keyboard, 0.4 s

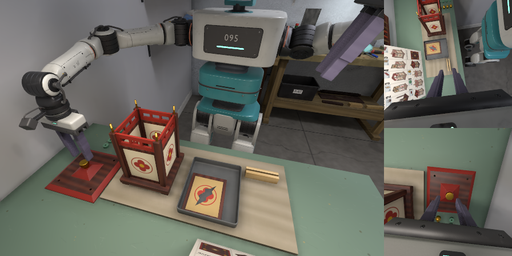R -378 455 425, 0 100 0, -95 0 31, 50. L 297 142 384, -30 95 8, 26 0 97, 28. Base. Camera 552, 0 62 78, 100 -1 0

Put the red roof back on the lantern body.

R> a6 f7 s2 q2
